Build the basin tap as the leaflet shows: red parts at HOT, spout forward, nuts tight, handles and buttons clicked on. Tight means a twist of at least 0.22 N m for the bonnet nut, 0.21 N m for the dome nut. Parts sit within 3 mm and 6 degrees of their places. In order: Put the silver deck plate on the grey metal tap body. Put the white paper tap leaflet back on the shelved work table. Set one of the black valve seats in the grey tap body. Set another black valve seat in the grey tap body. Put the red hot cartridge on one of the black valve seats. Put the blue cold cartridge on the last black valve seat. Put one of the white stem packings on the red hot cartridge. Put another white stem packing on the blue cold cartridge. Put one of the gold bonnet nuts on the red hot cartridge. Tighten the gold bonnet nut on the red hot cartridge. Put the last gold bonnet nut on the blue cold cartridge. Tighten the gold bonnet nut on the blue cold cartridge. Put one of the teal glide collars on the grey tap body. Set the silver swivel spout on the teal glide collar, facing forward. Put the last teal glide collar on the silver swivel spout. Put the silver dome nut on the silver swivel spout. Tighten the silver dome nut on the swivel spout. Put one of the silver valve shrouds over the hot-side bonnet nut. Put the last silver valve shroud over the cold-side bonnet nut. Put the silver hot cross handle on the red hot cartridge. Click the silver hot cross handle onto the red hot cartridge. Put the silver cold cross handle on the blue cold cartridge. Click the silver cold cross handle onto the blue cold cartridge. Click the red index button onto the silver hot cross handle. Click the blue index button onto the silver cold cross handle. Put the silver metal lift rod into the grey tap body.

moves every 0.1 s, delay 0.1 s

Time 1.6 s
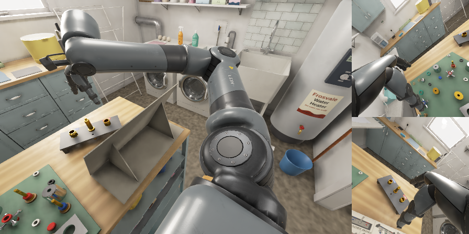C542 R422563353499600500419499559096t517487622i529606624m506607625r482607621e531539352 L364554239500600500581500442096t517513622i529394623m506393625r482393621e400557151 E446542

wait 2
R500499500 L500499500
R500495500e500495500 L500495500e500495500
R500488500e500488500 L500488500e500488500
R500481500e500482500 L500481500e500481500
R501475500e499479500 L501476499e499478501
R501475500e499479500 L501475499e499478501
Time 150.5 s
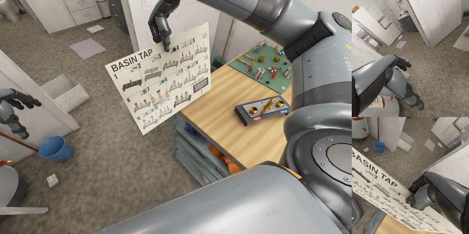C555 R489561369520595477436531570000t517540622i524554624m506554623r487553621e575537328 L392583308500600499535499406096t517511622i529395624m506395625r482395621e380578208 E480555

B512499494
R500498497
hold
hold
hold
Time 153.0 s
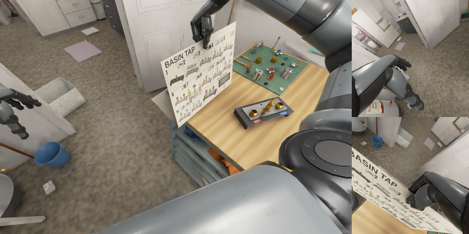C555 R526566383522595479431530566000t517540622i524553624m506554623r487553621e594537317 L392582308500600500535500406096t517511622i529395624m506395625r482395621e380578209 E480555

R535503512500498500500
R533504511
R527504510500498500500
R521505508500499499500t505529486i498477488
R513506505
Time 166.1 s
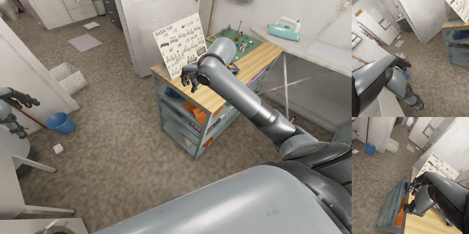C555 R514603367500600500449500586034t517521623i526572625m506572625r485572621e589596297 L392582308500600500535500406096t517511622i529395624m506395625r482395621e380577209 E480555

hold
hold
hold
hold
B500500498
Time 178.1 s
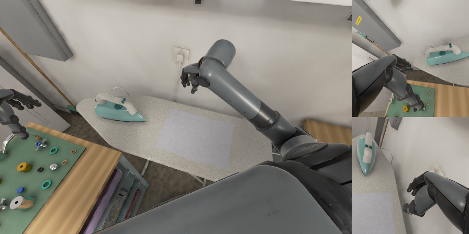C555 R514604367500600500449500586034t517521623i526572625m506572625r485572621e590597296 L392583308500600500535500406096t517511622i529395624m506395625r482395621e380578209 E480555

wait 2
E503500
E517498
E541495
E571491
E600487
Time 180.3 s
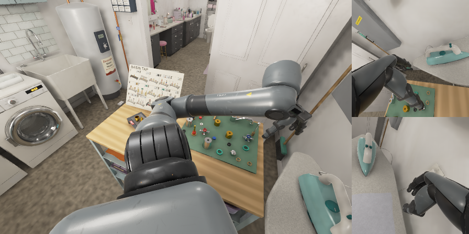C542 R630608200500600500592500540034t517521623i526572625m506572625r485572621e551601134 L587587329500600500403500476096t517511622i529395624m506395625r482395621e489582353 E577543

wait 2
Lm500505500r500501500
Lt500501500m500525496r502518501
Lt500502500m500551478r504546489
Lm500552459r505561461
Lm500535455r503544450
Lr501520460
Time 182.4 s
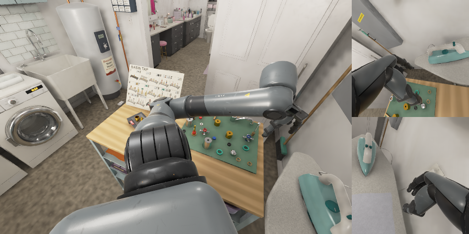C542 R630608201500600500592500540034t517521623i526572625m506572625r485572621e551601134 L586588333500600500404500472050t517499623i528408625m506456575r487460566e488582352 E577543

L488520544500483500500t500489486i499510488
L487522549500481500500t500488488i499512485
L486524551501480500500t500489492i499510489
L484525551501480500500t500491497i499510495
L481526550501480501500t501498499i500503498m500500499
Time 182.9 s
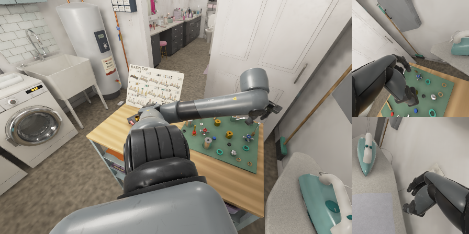C542 R630608200500600500592500540034t517521623i526572625m506572625r485572621e551601134 L579599358500600500419500442025t517482608i527424609m506456575r487460566e477587348 E577543

L478526548500480501500t500499500i500502500
L475527546501480500500t500501500i500501500
L472527544501480500500t500497499i499506499m500500498r500500499
L468529540501480500500t500499500i500502500m500500501r500500501
L464530535501480500500t500499500i500502500m500500501r500499500
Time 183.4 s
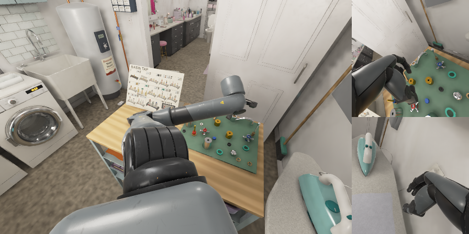C542 R630608200500600500592500540034t517521623i526572625m506572625r485572621e551601134 L566614383500600500445500416019t517479607i526430608m506456574r487460566e469591343 E577543

L459530529501480500500t501494499i500505499m500500499r500499498e479507485
L456529523501480500500t500501500i500501500m500501500r500499500
L451528516501480500500t500500501i500499500m500501500r500500501
L449527509500481500500t499502501i500497501m500500501
L448526505500481501500
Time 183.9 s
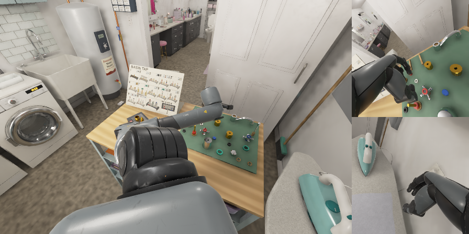C542 R630608200500600500592500540034t517521623i526572625m506572625r485572621e551601134 L542629396500600501480501402016t517477608i526431608m506457575r487459567e458596333 E577543

L448526504501481501500e478505474
L448526503501481500500e480504474
L451526503500482500500e483504476
L463527502500486501500
L477527501500491501500
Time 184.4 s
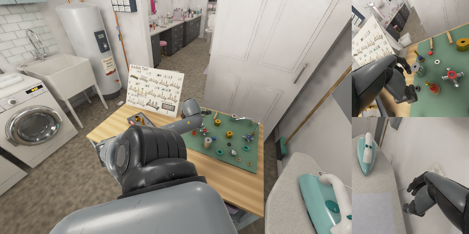C542 R630608200500600500592500540034t517521623i526572625m506572625r485572621e551601134 L515642398500600501514501401017t517477608i526431609m506456575r487459567e446600319 E577543

L489524501
L497517500
L500508500
L500502500
hold
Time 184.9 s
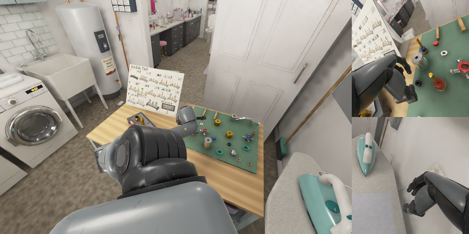C542 R630608200500600500592500540034t517521623i526572625m506572625r485572621e551601134 L510651398500600501519501402017t517477608i526431609m506456575r487459567e446602315 E577543

hold
Le505507494
L501500499e515521483
Le525530476
L502501499e531531474
L503501499500501500500e535528474
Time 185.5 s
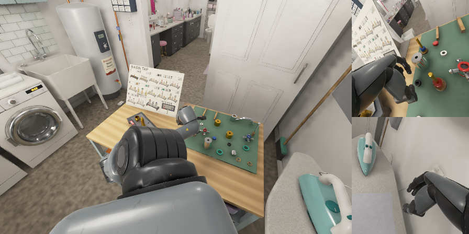C542 R630608200500600500592500540034t517521623i526572625m506572625r485572621e551601134 L510651398500600502519502402017t517477608i526431609m506456575r487459567e452609309 E577543

Le538524475
L501501499500500500500e539521477
L502501499e541517480
L502501499500500500500e537512484
Le521506491
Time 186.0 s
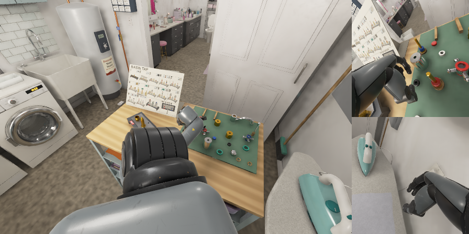C542 R630608200500600500592500540034t517521623i526572625m506572625r485572621e551601134 L510651398500600502519502402017t517477608i526431609m506456575r487459567e472622296 E577543

hold
L499499500500500500500
hold
L500500500
L500504500t501498500i500501500e496499501
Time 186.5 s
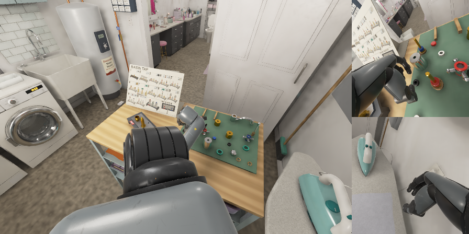C542 R630607200500600500592500540034t517521623i526572625m506572625r485572621e551601134 L510651398500600502519502402017t517477608i526431609m506456575r487459567e478623294 E577543

L498509501500499501500t501494498i500505498m500500498r500500498e488497503
L496516502501499501500t501498499i500502499m500500499r500501500e483495504
L495521502t500494498i499505498m500500498r500500498e482495504
L496520501t499502501i500498501m500500501r500500501e485496504
L498515501500499500500e489496504
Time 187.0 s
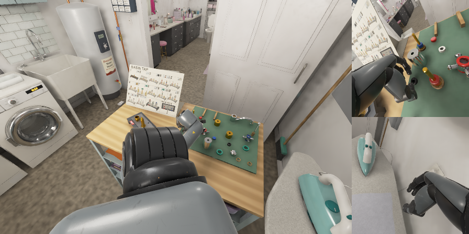C542 R630608200500600500592500540034t517521623i526572625m506572625r485572621e551601134 L509658399499600502520503402012t518473607i526434607m506456573r487460566e471622296 E577543

L500508500t500503501e494497503
Li500499501m500500501
hold
hold
L499499500t500498500i500502500e496499502
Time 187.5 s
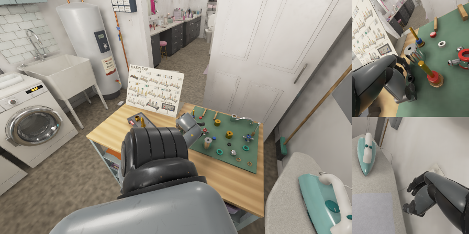C542 R630608201500600500592500540034t517521623i526572625m506572625r485572621e551601134 L509662399499600502520503402014t517475607i526432609m506456575r487459567e468621297 E577543

L499497500t500495500i500505500e493497504
L500497501e495497503
Li500505500
Li500505500
Lt500501500i500500501
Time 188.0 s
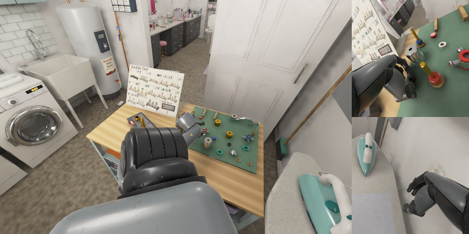C542 R630608200500600500592500540034t517521623i526572625m506572625r485572621e551601134 L508661399499600502520502402007t517470607i525437609m506456575r487459567e467620298 E577543

L500497500i500501499m500500499r500500499e496499502
L500494500m500500497r500500497e493497504
L499490500t500498499i500503498e494497504
L499487500m500500497r500500497
L500489500t500498500i500501501m500500502r500500502
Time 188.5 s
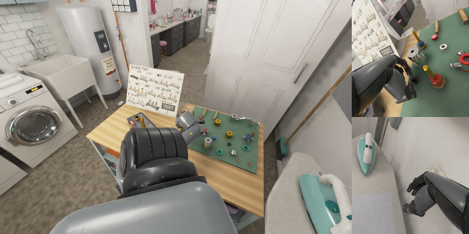C542 R630608200500600500592500540034t517521623i526572625m506572625r485572621e551601134 L508658399499600502520502402006t517471607i525440608m506456572r487459564e465619299 E577543

L500492500t500496501i500503502m500500503
Li500503501
Lt500496500i500505500
Lt500496500i500505500
Li500505500
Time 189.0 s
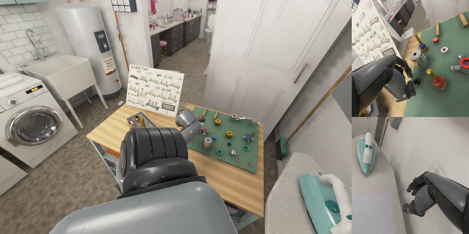C542 R630608200500600500592500540034t517521623i526572625m506572625r485572621e551601134 L508655399499600502520502402000t517466608i525444609m506456575r487459566e464619300 E577543

Lt500497500i500505500
Lt500496500
Lt500502500i501494500
Lt500509501i501487500
Lt500515501i502482500
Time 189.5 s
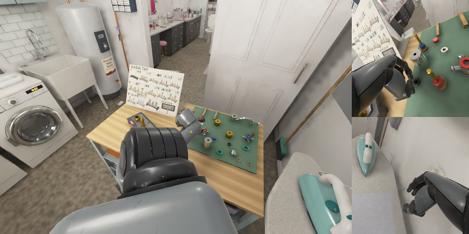C542 R630608200500600500592500540034t517521623i526572625m506572625r485572621e551601134 L508655399499600502520502402000t517463608i525446609m506456575r487459566e464619300 E577543

hold
hold
Lt500503499
Lt500501499
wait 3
Lt500499500i500501500
L502504499t500498499i500502499
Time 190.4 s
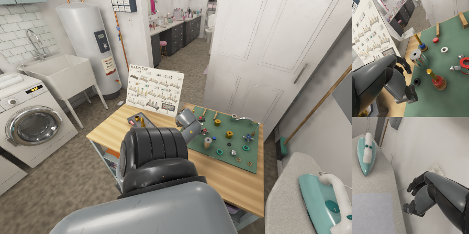C542 R630608200500600500592500540034t517521623i526572625m506572625r485572621e551601134 L508655399499600502520502402017t517477608i526430609m506456575r487459566e464619300 E577543

L503509498t500496499i499504499m500500497r500500498
L503513499t500499500i500501500m500501500r500501500
L502514499t500497499i500502499m500500499r500500499
L501512499t500501501i500499501m500500502r500500501
L500509499t500501500r500500501
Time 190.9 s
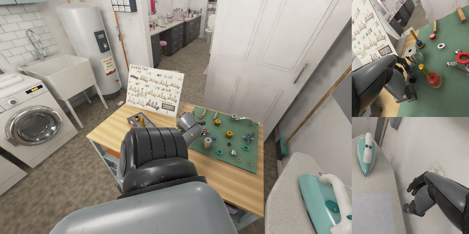C542 R630608200500600500592500540034t517521623i526572625m506572625r485572621e551601134 L510661399499600502520502402013t517474607i526433608m506457574r487460566e465619299 E577543

Li500499501
hold
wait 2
L500500500t500495500i500504500
L500498500
Li500505500
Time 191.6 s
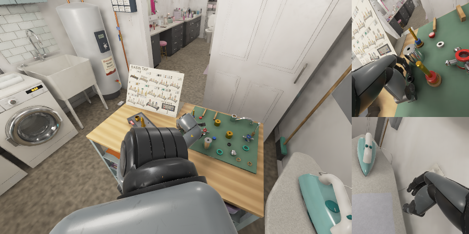C542 R630608201500600500592500540034t517521623i526572625m506572625r485572621e551601134 L510662399499600502520503402014t517475607i526433609m506456575r487460567e466619299 E577543

Li500505500
Lt500502500i500500501
L500499500t500501499i500501499m500500499r500500499
L500497500t501498499i500502498m500500497r500500497
L500494500t501496499i500504498
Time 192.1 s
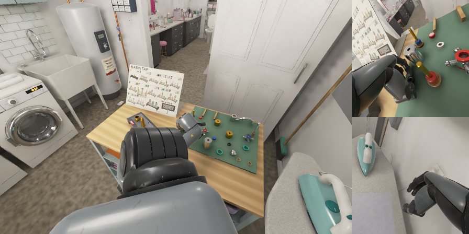C542 R630608200500600500592500540034t517521623i526572625m506572625r485572621e551601134 L510661399499600502520502402009t517473607i525437609m506456575r487460567e466619299 E577543

L499490500m500500497r500500497
L499487500m500500497r500500497
L500488500t500497499i500503499m500500497r500500497
L500492500m500500497r500500497
Lm500500497r500500497
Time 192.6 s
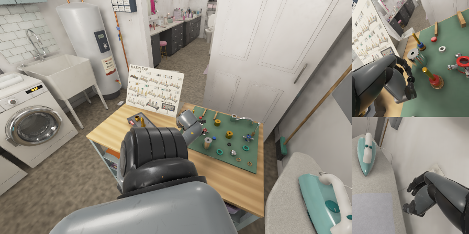C542 R630608200500600500592500540034t517521623i526572625m506572625r485572621e551601134 L509656399499600502520503402007t517471607i525438608m506456570r487460562e465619299 E577543

Li500504499m500500497r500499498
hold
Lt501497499m500499498r500499499
hold
hold
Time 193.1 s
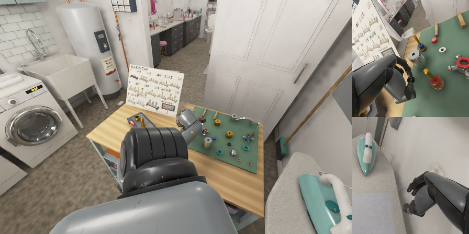C542 R630608200500600500592500540034t517521623i526572625m506572625r485572621e551601134 L509655399499600502520502402007t517471607i525439609m506456566r487459559e465619299 E577543

L499495500
L496489501500502500500
L485486506500509500500
L472486510499516500500e468485504
L461487513499522500500e458477504
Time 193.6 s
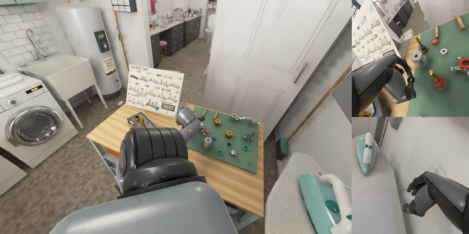C542 R630608200500600500592500540034t517521623i526572625m506572625r485572621e550601134 L507652400499600502515502401007t517471607i525439609m506455566r487459558e462618300 E577543

L455486514499526500500e454471504
L453486514499527500500e455466505
L453485514499527500500
L452485515499527500500
L451485514499527499500
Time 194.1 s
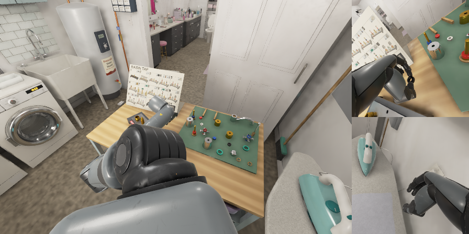C542 R630608200500600500592500540034t517521623i526572625m506572625r485572621e551601134 L484644406497600500468499405007t517471607i525439609m506455566r487459558e439602303 E577543

L449484514499527499500e481468513
L447484513499528499500e492479517
L448484512499528499500e498481522
L449484511499527499500
L453488509499525500500
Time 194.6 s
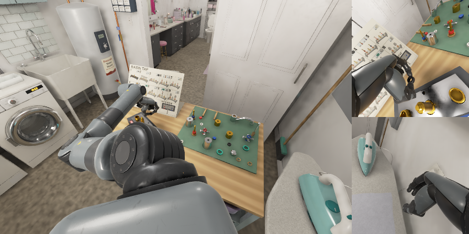C542 R630608200500600500592500540034t517521623i526572625m506572625r485572621e551601134 L457636413496600499426496433007t517471607i525439609m506455566r487459558e430586312 E577543

L458495508500522500500
L470505506500515500500
L481515503500507500500
L490522501
L496524500
